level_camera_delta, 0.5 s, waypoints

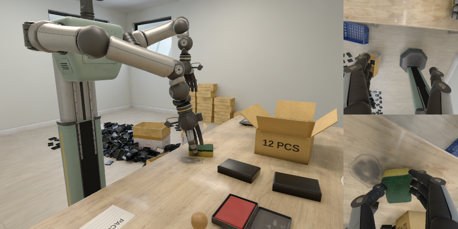R 90 313 804, 27 96 -1, 15 -4 99, 46, tips 0 -37 145, 23 26 147, 0 26 147, -23 26 147. L 68 122 1119, 0 100 0, -59 0 -81, 126, tips 0 76 145, 23 -74 147, 0 -74 147, -23 -74 147. Camera 340, 0 22 98, 100 1 0

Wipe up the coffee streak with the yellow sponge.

R493475486500503501485t500505500i500497499m500496500r500497500 L500500499500500500500
